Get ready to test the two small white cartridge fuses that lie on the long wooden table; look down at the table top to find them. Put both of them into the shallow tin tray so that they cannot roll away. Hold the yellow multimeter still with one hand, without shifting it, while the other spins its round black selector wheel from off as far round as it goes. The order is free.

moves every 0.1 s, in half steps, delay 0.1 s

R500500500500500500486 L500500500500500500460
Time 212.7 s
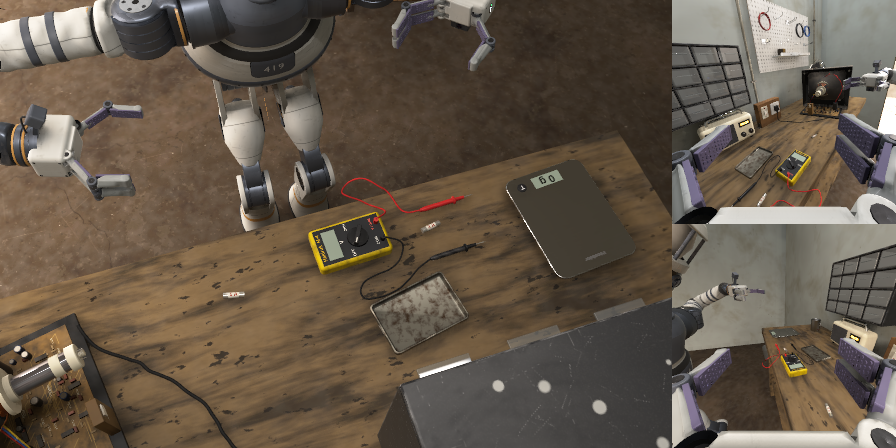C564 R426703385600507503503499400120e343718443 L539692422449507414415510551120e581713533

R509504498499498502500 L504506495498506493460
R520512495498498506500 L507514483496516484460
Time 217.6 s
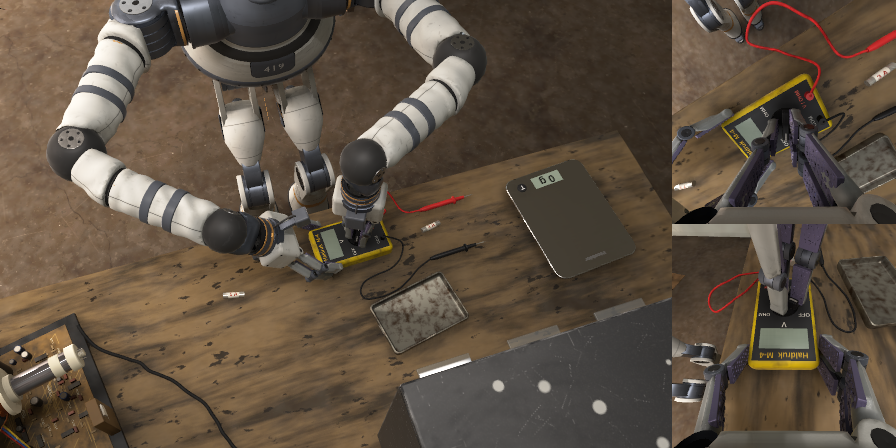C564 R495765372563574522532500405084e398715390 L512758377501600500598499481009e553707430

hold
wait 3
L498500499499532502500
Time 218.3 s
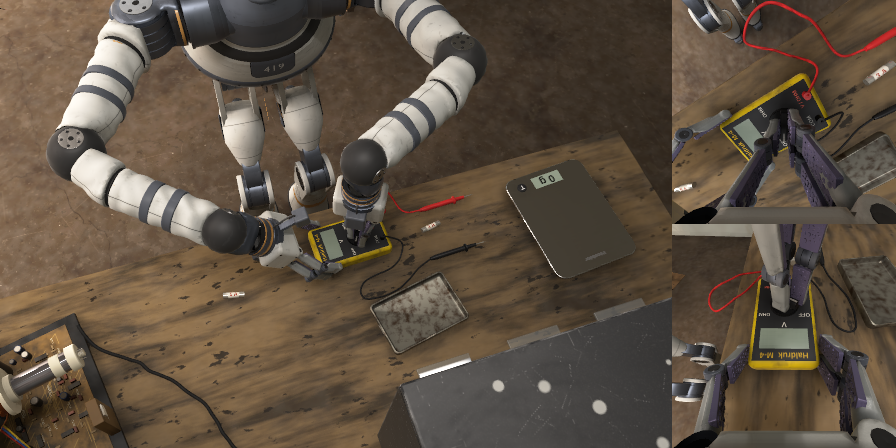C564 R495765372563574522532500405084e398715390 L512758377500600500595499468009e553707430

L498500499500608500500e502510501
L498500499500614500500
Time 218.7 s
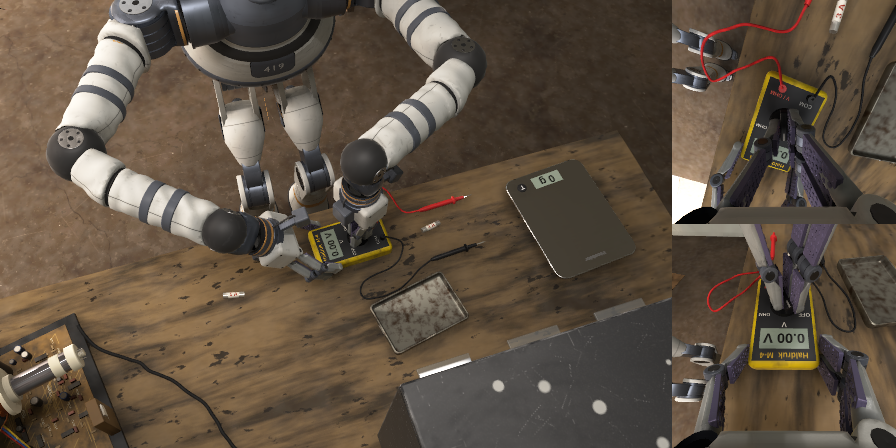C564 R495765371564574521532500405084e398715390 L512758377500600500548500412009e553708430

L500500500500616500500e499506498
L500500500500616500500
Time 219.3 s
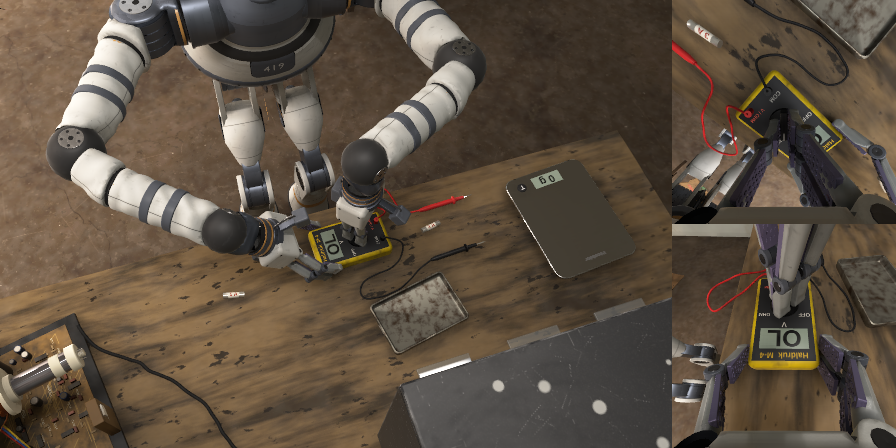C564 R495765371564574521532500405084e398715390 L512758377500600500441500419008e553709430

hold
L498500499
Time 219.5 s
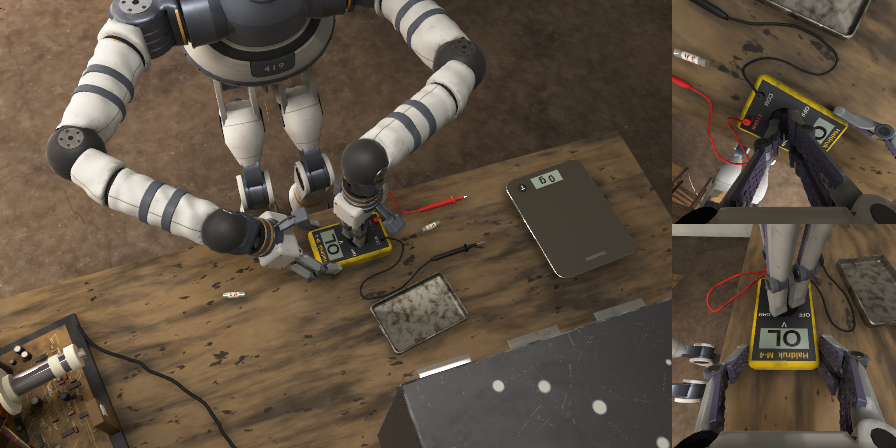C564 R495765371564574520530500405084e398715390 L512758377500600500432500427009e553709430

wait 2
L498500501500504500515
hold
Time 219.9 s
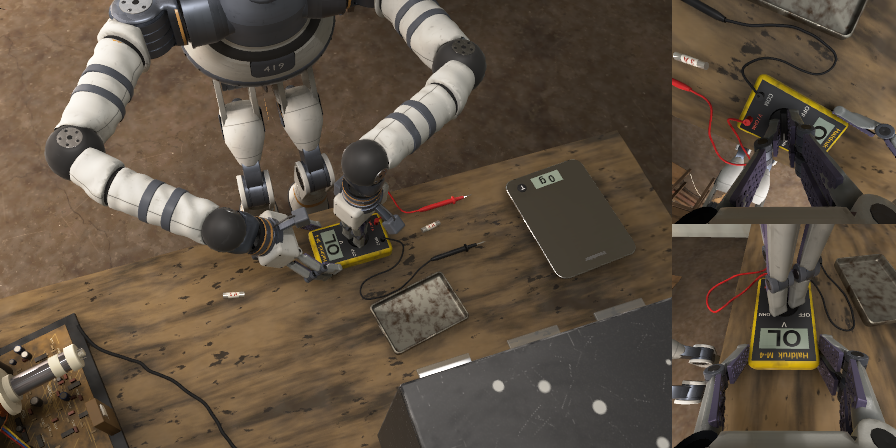C564 R495765371564574520530500405084e398715390 L512758377500600500432500427009e553709430

hold
L498500499
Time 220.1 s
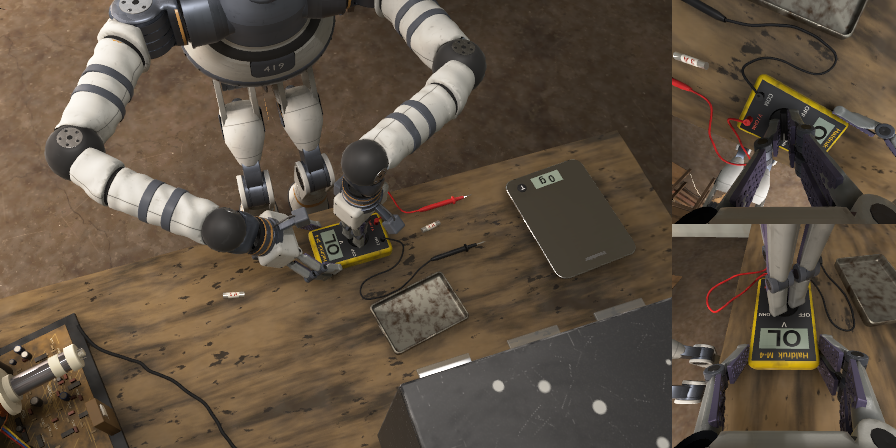C564 R495765372564574521532500405084e398715390 L512758377500600500431500428020e553709430

hold
hold
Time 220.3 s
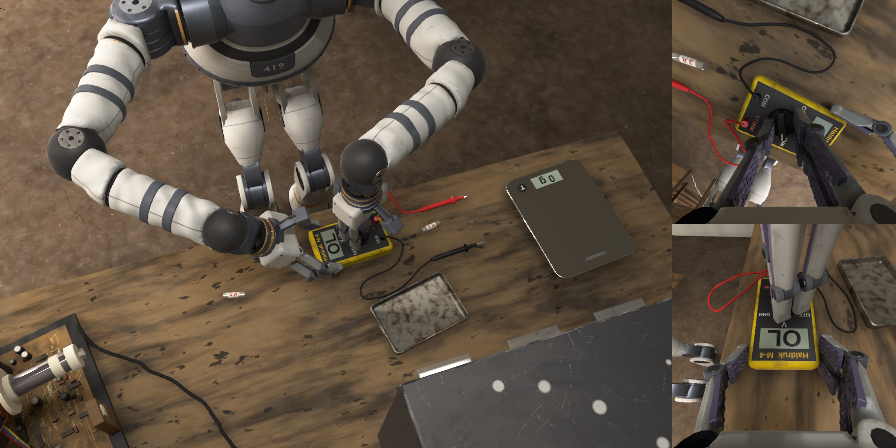C564 R495765372564574522532500405084e399715390 L512758377500600500430500428024e553709430

R500500500500500500520
hold
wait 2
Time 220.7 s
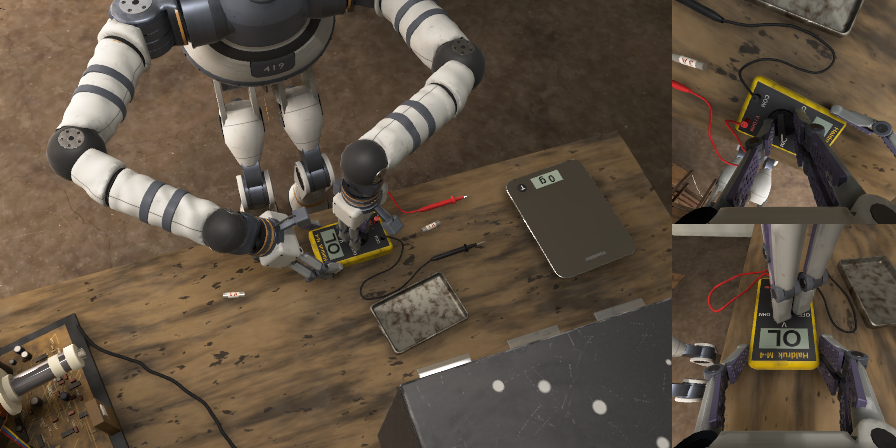C564 R495765372564574522532500405084e399715390 L512758377500600500430500428024e553709430

hold
hold
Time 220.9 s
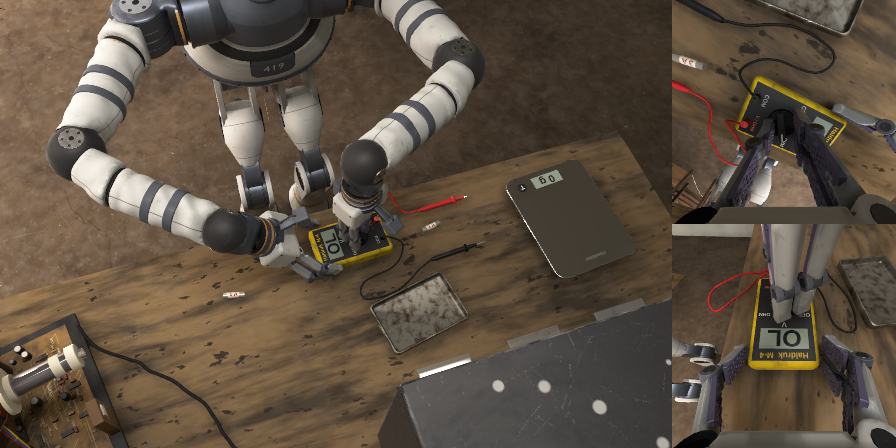C564 R495765372564574522532500405104e399715390 L512758377500600500430500428024e553709430

R498488499 L502488501
R496462499e496488501 L504464501e499488502
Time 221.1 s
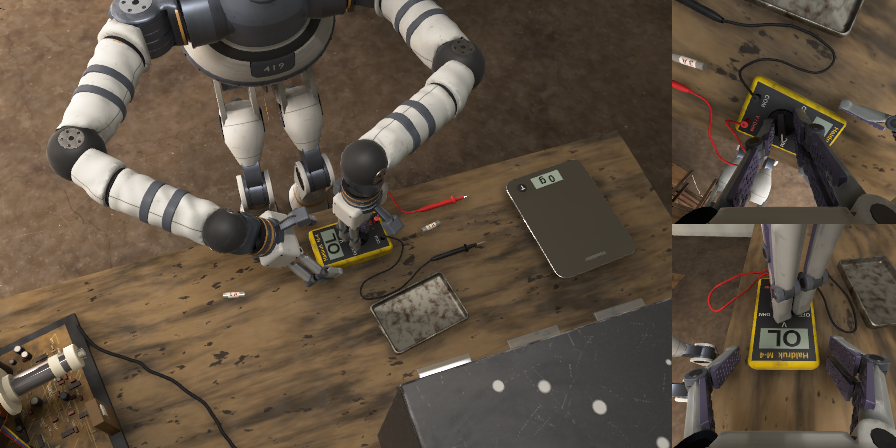C564 R495765372563574522532500405104e398715390 L512758377500600500430500428024e553709430

R482436499498502501500e479474507 L517444505491504495530e513476512
R461420497492506500500e456462515 L540438511479510488500e539468530
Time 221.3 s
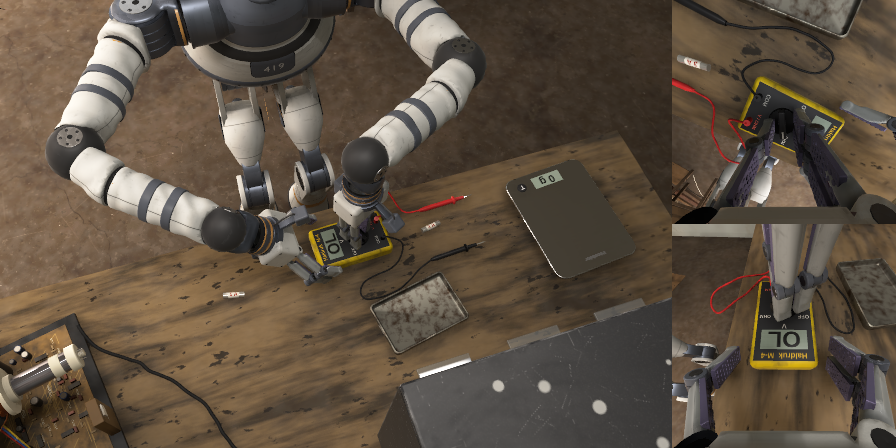C564 R494760371564574521532500405104e397712390 L512754377500600500430500428024e554707431

R437422497490508499500e432460527 L565448518468514483500e569472551
R416438497490510499500e417474535 L583472523464516481500e585488566
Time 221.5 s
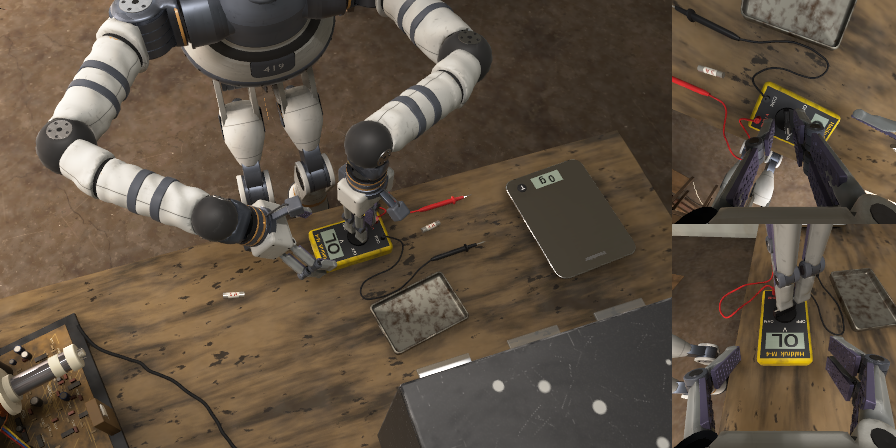C564 R490752371564575517529496404104e391708393 L517748379505599490427497431026e560703435

R402450495490510499500 L593494524462516481500e592504578
R395462495490510497500 L593512524462518481500e588516585
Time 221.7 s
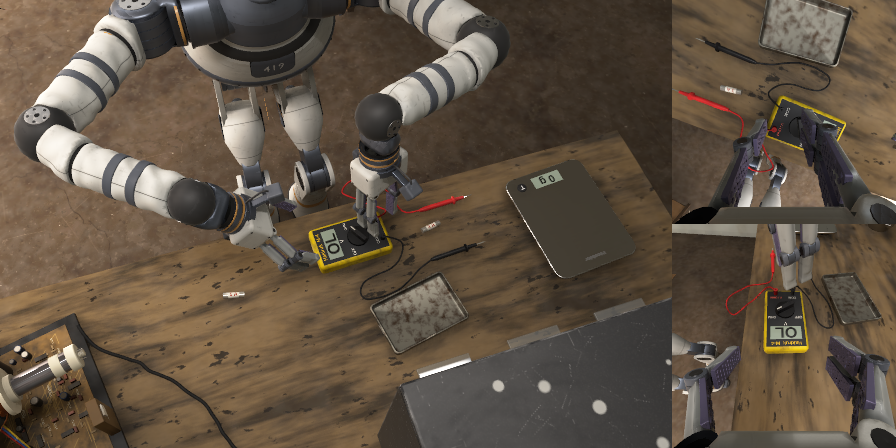C564 R481746371565575512526493404104e381707397 L526745381510597476423492436054e569703443

R393472497490508499500 L590526525462516479500e581528589
R391478496490508499500 L587536524462516479500e572540593
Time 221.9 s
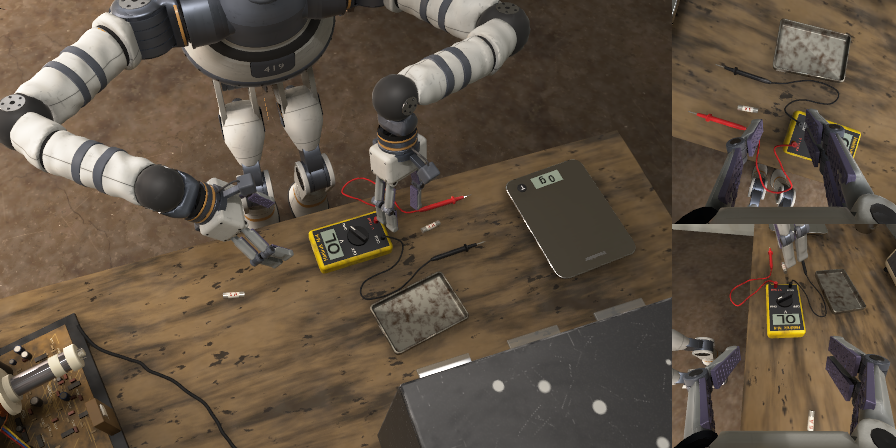C564 R470742370566574506522489403104e372707403 L535747383515591462419489443054e578706452

R401484497490508499500 L573544521468514483500
R418486498492506500500 L552544515473512486500
